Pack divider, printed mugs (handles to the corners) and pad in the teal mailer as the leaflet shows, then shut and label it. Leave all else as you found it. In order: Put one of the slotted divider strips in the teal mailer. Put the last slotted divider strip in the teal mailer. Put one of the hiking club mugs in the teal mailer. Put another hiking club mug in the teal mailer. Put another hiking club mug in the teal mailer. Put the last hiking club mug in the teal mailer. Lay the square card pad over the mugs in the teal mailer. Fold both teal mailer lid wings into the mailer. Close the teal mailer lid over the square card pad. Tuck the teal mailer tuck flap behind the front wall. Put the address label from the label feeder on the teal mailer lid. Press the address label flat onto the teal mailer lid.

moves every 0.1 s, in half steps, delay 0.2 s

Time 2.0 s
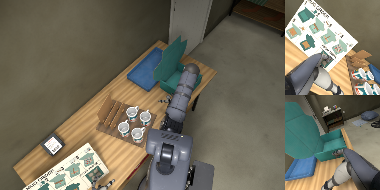C557 R526820448448556564583516554096t515488623i524605624m506606625r490540571l478539565e556724431 L427815306533539586593470478096t515512623i524395624m506394625r490460567l479461559e498825226

R488506502495512504500t500511501i500485501m500488500 L496474501495504497500t500489501i500515501m500512500
R477510501492522507500t500515501i500487500m500488500 L492454501491508499500t500485501i500513500m500512500
R467512502488530508500t500512500i500488500m500488500 L489438499488512495500t500488500i500511500m500512500
R462512500486534509500t500513500i500488500m500488500 L487430500484514495500t500487500i500512500m500512500
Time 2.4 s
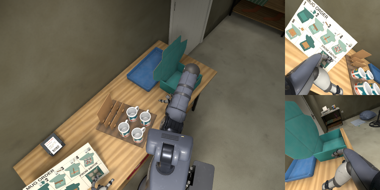C557 R526820448449557565584517551091t515493624i524598625m506601625r490540567l479539559e556725431 L427813306534540585592469477092t515507624i524402625m506399625r490460567l479461559e495825226

R459510497484534509500t500513500i500487500m500488500 L485428499482512495500t500487500i500513500m500512500
R458506493484534509500t500513500i500488500m500488500 L486428496480512496500t500487500i500512500m500512500
R456504489485534511500t500511500i500488500m500488500 L486428496480512496500t500489500i500512500m501512500e367446493
R457500485485534511500t500509500i500495500m500488500 L485428499478508497500t500491500i500512500m501512500e366424476
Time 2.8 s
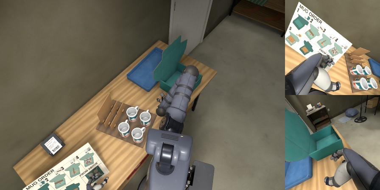C557 R518823449462561570593527526055t515511624i524579625m506584625r490540566l479539559e556731433 L424798306543548576589463473056t515489624i524420625m506416625r490460567l479461559e471822225

R455498483483532512500t500508500i500495500m500495500 L484428501478504497500t500491500i500507500m500512500e373406472
R453496479483532512500t500503500i500497500m500495500 L483430506479500499500t500490500i500505500m500505500e386398480
R454496475483532512500t500503500m500497500 L482432510479494500500t500497500i500503500m500506500e400396490
R452494469481532513500t500504499i500497499m500496499 L484442516482488502500t500496500e418404499
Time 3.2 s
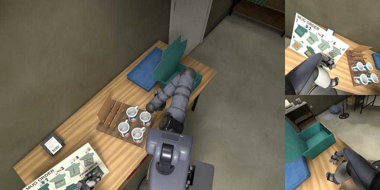C557 R509823446474566570593537499031t515523624i524570625m506570625r490540566l479539559e553738435 L422783305548559565586457475029t515477624i524434625m507431626r490460567l479461559e443807222

R452490467481530513500t501514496i499493498m500493497r500500497l500501498 L486452521486484502500t500496499i500503499m500504499r500500499e435416508
R450486462479530513500t500504499i500498499m500498499r500500499l500501500 L487462523489482504500t501486496i499507498m499507497r500500497l500499498e450428514
R448484456479530513500t501507498i500497499m500496499r500500498l500500498 L487470523489480506500t500497499i500502499m500502499r500500499l500499500e459434517
R446484450479528513500t499493502i501504501m500503502r500500502l500500501 L488478523490478508500t501493498i499504499m500504499r500500498l500500499e465440516
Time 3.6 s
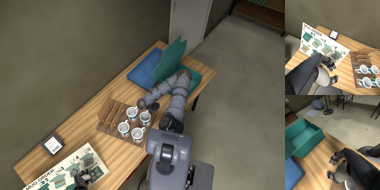C557 R499822439484574566586543472020t515530623i523564625m506566624r490540566l479539559e548744437 L418771308543568560588455488018t515470624i524437625m507437625r490460566l479461559e425787221

R444482445477528514500 L490482522490480508500t499506502i501496501m500496502r500500501l500500501e470442516
R444476438477528512500 L489486518490482509500e475442512
R442474433476528510500 L487488517489482510500l500500501e476442518
R440472425476528510500 L482488514487484513500m500499500e478442518
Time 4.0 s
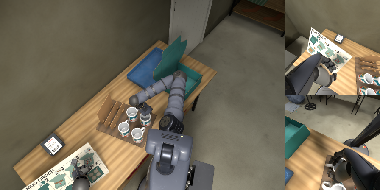C557 R488819428490583556573544448020t515530624i524565625m506565625r490540566l478539559e542749439 L415766313531574559591459505007t516463622i523441624m506441624r490460565l479461558e417773225

R436468420477530507500 L477486512485486513500e481440513
R435466416478530503500 L475482506487490513500e487440506
R435466416480532498500 L476480504489494510500e491442505
R434468419484532495500 L484484501494496506500e495462497
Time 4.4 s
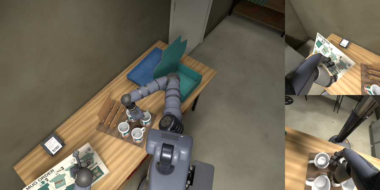C557 R475813412495591542556538426024t515527624i524566625m506566625r490540566l478540559e530756440 L411764316517582555593468520016t515469624i524438625m506437625r490460566l478461559e413760229

R433472425489534491500 L492492501e499480496
R434476433493534485500 Le500496500
R435482443498534482500
R441490456501530483500
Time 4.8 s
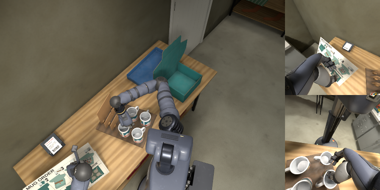C557 R461806394507595531537526411024t515527624i524566625m506566625r490540566l478540559e512763438 L407761317511585551593474524016t515469624i524438625m506437625r490460566l478461559e411751229

R453496467502522487500e440502477
R472498480501514491500e464498486 L502500499
R489498493
hold
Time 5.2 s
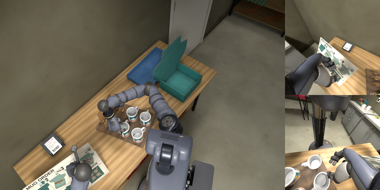C557 R449803384526593527520522405024t515527624i524566625m506566625r490540566l478540559e495767433 L406761317511585551593474524016t515469624i524438625m506437625r490460566l478461559e411752229

hold
hold
B500500499
B500500495
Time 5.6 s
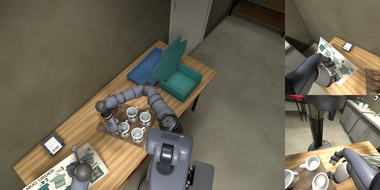C557 R448803383528592526518522404024t515527624i524566625m506566625r490540566l478540559e493766432 L407761317511585551593474524016t515469624i524438625m506437625r490460566l478461559e411752229

B500500489
B500500482
B500500477
B500500472
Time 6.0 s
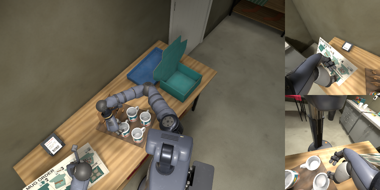C557 R449803384528592526517522404024t515527624i524566625m506566625r490540566l478540559e495766433 L407761318511585551594474523016t515469624i524438625m506437625r490460566l478461559e410752230

L501500502 B500500467
B500500461
B500500456
R503500501 B500500452
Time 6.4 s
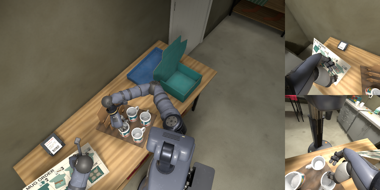C557 R456803390530592524509522403024t515527624i524566625m506566625r490540566l478540559e506766435 L409761328516585550595474515016t515469624i524438625m506437625r490460566l478461559e405752240

B500500447
B500500443
B500500439
L503500501 B500500435
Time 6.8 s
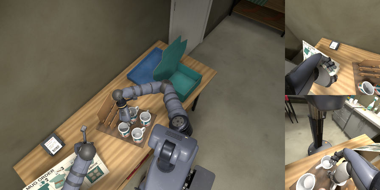C557 R470803399533592519495522403024t515527624i524566625m506566625r490540566l478540559e525766436 L414761344522585547596474502016t515469624i524438625m506437625r490460566l478461559e398752258

B500500431
B500500427
L500498500501500502500 B500500425
R502500499 B500500422
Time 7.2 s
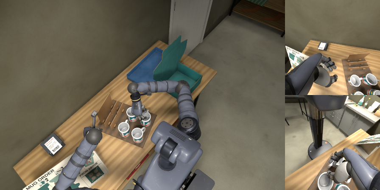C557 R490803408536592512477522405024t515527624i524566625m506566625r490540566l478540559e552766433 L425761365531585542595474483016t515469624i524438625m506437625r490460566l478461559e392752283

L502500499 B500500420
B500500417
B500500416
B500500414
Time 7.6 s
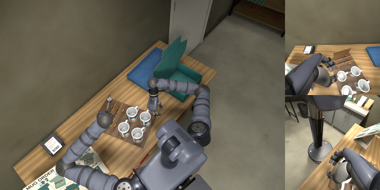C557 R516803413538592504455522413024t515527624i524566625m506566625r490540566l478540559e582766423 L442761386539585534589474462016t515469624i524438625m506437625r490460566l478461559e392752314

B500500413
B500500412
B500500413
B500500413
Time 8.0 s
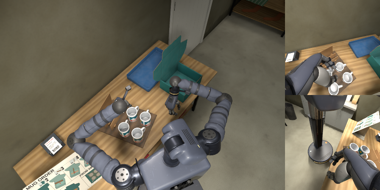C557 R545803411538592494435522427024t515527624i524566625m506566625r490540566l478540559e611766405 L467761404547585523576474440016t515469624i524438625m506437625r490460566l478461559e400752347

B500500413
B500500413
B500500415
B500500416
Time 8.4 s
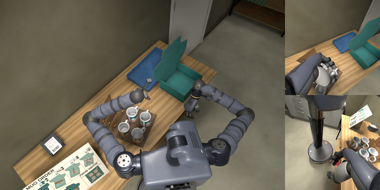C557 R569803404535592486420522444024t515527624i524566625m506566625r490540566l478540559e635766379 L492761414551585512561474425016t515469624i524438625m506437625r490460566l478461559e417752377

B500500418
B500500421
B500500424
B500500426
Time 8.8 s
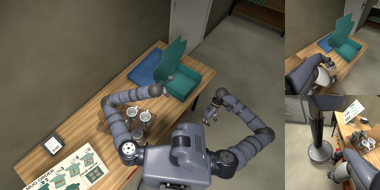C557 R597803387530593476408522469024t515527624i524566625m506566625r490540566l478540559e652766348 L526761418552585497537474411016t515469624i524438625m506437625r490460566l478461559e439752402

B500500429
B500500433
B500500437
B500500441
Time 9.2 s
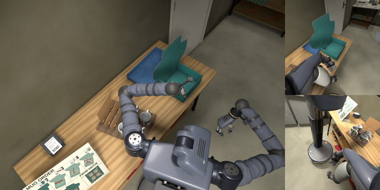C557 R614803368524593470403522490024t515527624i524566625m506566625r490540566l478540559e659766319 L552761415550585486516474405016t515469624i524438625m506437625r490460566l478461559e464752418

L498500501 B500500445
B500500450
L498500501 B500500455
B500500460
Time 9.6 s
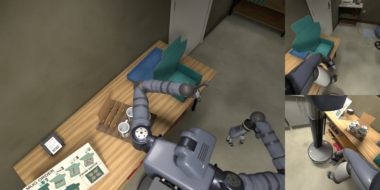C557 R625803351518593467403522507024t515527624i524566625m506566625r490540566l478540559e661766294 L572761408547585477499475403016t515469624i524438625m506437625r490460566l478461559e486752427

R499500503 B500500465
B500500470
L498500501 B500500475
B500500481
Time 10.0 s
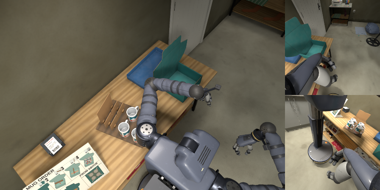C557 R631803338514593465404522519024t515527624i524566625m506566625r490540566l478540559e659766278 L585761401543585471487475404016t515469624i524438625m506437625r490460566l478461559e502752430

B500500486
L496500501 B500500492
B501500497
B507500500
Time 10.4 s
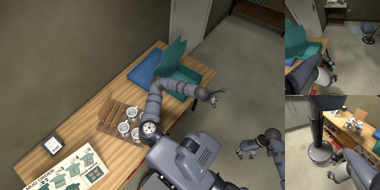C557 R633803332512593464406522525024t515527624i524566625m506566625r490540566l478540559e657767270 L591761398542585469481475405016t515469624i524438625m506437625r490460566l478461559e510752431

B517500501
B528500501
B539500500
R504502507 B548500500
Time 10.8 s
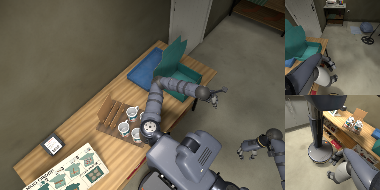C557 R635803333512593464406522526024t515527624i524566625m506566625r490540566l478540559e659767271 L593761399542585469481475405016t515469624i524438625m506437625r490460566l478461559e513752434

B555500500
B560500500
B565500500
B567500500
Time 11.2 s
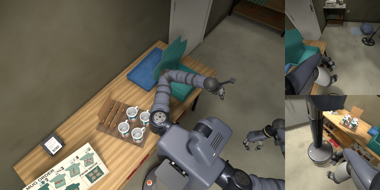C557 R646803346512593464406522526024t515527624i524566625m506566625r490540566l478540559e673766286 L605761412542585469481475405016t515469624i524438625m506437625r490460566l478461559e526752448

R503502501 B568500500
B567500500
B564500500
B558500500
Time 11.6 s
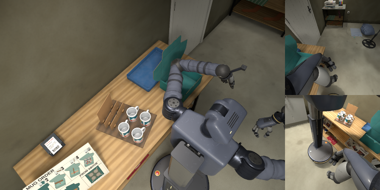C557 R665803366512592464406522526024t515527624i524566625m506566625r490540566l478540559e692766307 L624761432541585469481475405016t515469624i524438625m506437625r490460566l478461559e545752469

B551500500
B543500500
B534500500
B524500500
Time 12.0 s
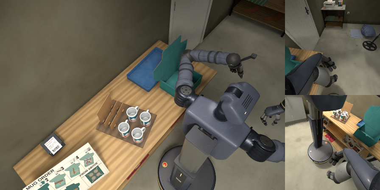C557 R686803388511592464406522526024t515527624i524566625m506566625r490540566l478540559e709767325 L644762454541585468481474405016t515469624i524438625m506437625r490460566l478461559e562752487

B513500500
B504500502
B500500509
B499500520
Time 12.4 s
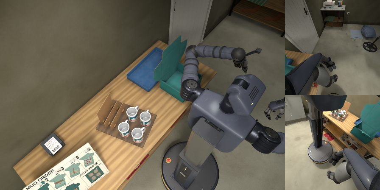C557 R693803396511592463406522526024t515527624i524566625m506566625r490540566l478540559e717767333 L652762462541585468481474405016t515469624i524438625m506437625r490460566l478461559e570752496

R499500503 B499500531
L500500506 B500500541
L497500505 B500500549
B500500557
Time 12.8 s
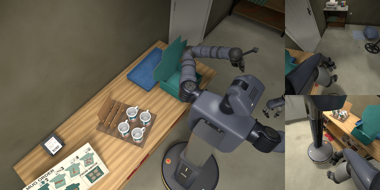C557 R691803400513593465405522521024t515527624i524566625m506566625r490540566l478540559e718767340 L646761464543585471486475404016t515469624i524438625m506437625r490460566l478461559e563752494

R498498501 B500500564
B500500571
L498500501 B500500575
R498500501 B500500579
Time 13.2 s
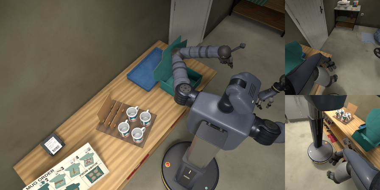C557 R683803418519593467403522505024t515527624i524566625m506566625r490540566l478540559e720767363 L628761473547585478502475403016t515469624i524438625m506437625r490460566l478461559e542752489

L498500501 B500500581
B500500582
B500500581
B500500579
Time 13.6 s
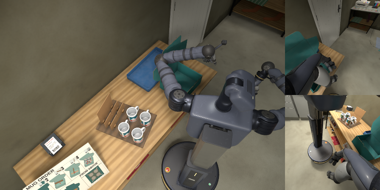C557 R668803440526592472404522482024t515527624i524566625m506566625r490540566l478540559e717767394 L601761481551585490524474406016t515469624i524438625m506437625r490460566l478461559e513752476

B500500575
B500500570
B500500564
B500500557
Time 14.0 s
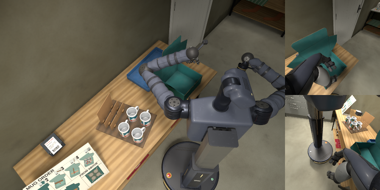C557 R650803456531592478410522463024t515527624i524566625m506566625r490540566l478540559e706767425 L576761482552585501543474413016t515469624i524438625m506437625r490460566l478461559e489752456

B500500549
B500500541
R502500499 L504500499 B500500531
B500500520
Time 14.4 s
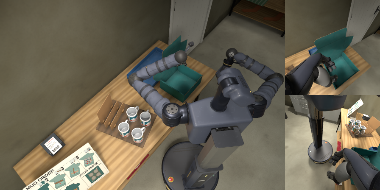C557 R632803466535592485418522447024t515527624i524566625m506566625r490540566l478540559e693767445 L555761478551585510558474423016t515469624i524438625m506437625r490460566l478461559e474752438

R504500499 B500500509
L504498501
hold
L501500502
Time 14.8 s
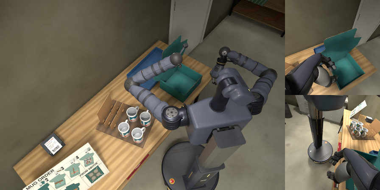C557 R623803470536592488423522440024t515527624i524566625m506566625r490540566l478540559e687767452 L545761475550585514564474428016t515469624i524438625m506437625r490460566l478461559e469752431

hold
hold
hold
hold
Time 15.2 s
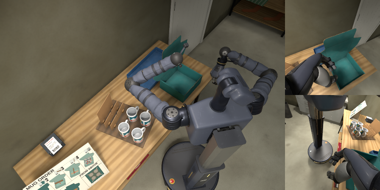C557 R623803470536592488423522440024t515527624i524566625m506566625r490540566l478540559e688767452 L546761476550585514564475428016t515469624i524438625m506437625r490460566l478461559e470752431

R482488508497508503500 L479506499502498506500e479484482
R459478517494516506500 L451512497504494511500e457460459
R435470519490524508500 L422516498504492520500e445448440
R418468514490530508500 L404518502506490523500e450458436
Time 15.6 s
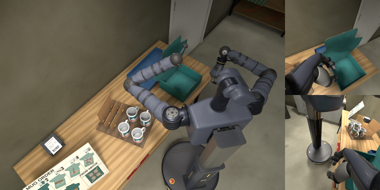C557 R621802471534593485420520443024t515527624i524566625m506566625r490540566l478540559e687767452 L543762476547587516566477428016t515469624i524438625m506437625r490460566l478461559e468751430

R410468508490534508500 L396520504506488525500e454480437
R409472504490536508500 L399524508504488526500
R408476503489538506500 L401524511504488526500
R409480498490536503500 L402528509504486526500
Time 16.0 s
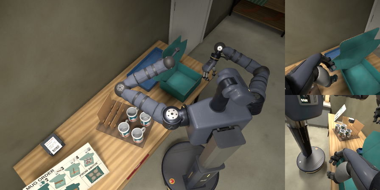C557 R606796473525593473410512458024t515527624i524566625m506566625r490540566l478540559e678767458 L525766477533592522573490432016t515469624i524438625m506437625r490460566l478461559e457743417

R413480497490536503500 L401532507504486524500
R417480498491536505500 L403536504502486525500
R426484499489536506500e476498510 L406544497500486525500
R435486500489536504500 L411548491499486523500
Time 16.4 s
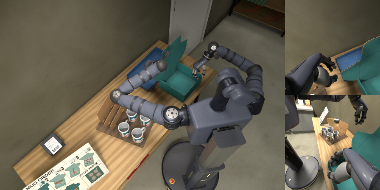C557 R583790473512590459401507486024t515527624i524566625m506566625r490540566l478540559e669768463 L500773479511596527580507441016t515469624i524438625m506437625r490460566l478461559e451745406

R442488502487536504500 L415554486499486521500
R444490502487536506500 L417560477497488518500
R448492502485534507500 L420562467495488516500
R454492502485534505500 L424562462494488515500
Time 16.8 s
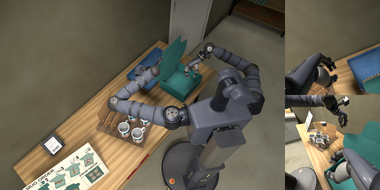C557 R569787473497586449401504512024t515527624i524566625m506566625r490540566l478540559e664768465 L480784477492596526583520449016t515469624i524438625m506437625r490460566l478461559e447749396

R459494505483534506500 L429562456492488513500
R464496505484534507500 L431562451489490510500
R466496505484532507500 L432558446488490508500
R468496506483532506500 L431556443488490508500
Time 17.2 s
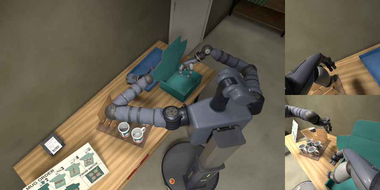C557 R558785473480579442407503536024t515527624i524566625m506566625r490540566l478540559e662770465 L463798468481596519585526454016t515469624i524438625m506437625r490460566l478461559e444752385

R470498505481532506500 L428552441487490506500
R474498504481532506500 L424548443485492507500
R477500506480532504500 L423544443485492505500
R477500507478532505500e504502499 L423542445483490506500
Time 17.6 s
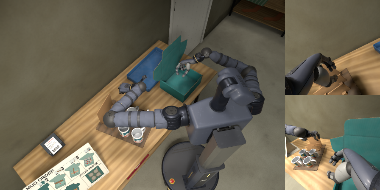C557 R551784474464571439416505555024t515527624i524566625m506566625r490540566l478540559e662772464 L449808457475596510587527457016t515469624i524438625m506437625r490460566l478461559e443752373

R477500507478530505500 L425540451480490504500
R480500509478530505500 L430538460480492502500
R480502509478530505500 L449542472482494502500
R480500509478530505500 L470546487485494501500
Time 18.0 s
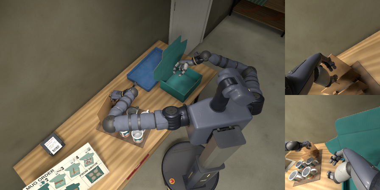C557 R545784476446559440433513573024t515527624i524566625m506566625r490540566l478540559e662773464 L431819444471596494589524460016t515469624i524438625m506437625r490460566l478461559e443750365

R480500509478530505500 L488542495492496501500
R480500509476530504500 L496532499
R480500509476530504500 L500516500
R480500509476528504500
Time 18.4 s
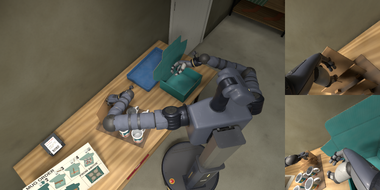C557 R540784478431547445449524583024t515527624i524566625m506566625r490540566l478540559e662775463 L425828441471594484590521461016t515469624i524438625m506437625r490460566l478461559e443752367

R482500508480524502500
R485498507486518502500
R493500504492510501500
hold
